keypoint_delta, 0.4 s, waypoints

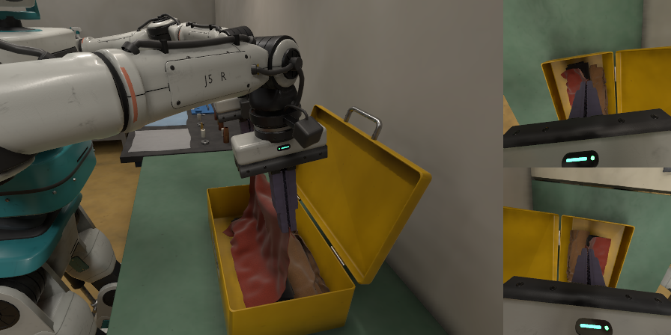R 68 306 390, 17 98 4, -96 17 -22, 3. L 14 306 619, 16 99 4, 96 -17 23, 3. Base. Camera 511, 1 46 89, 100 -3 0

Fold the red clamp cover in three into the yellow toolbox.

R502502500504499502496501500 L500501500498501500506500502 B500500500
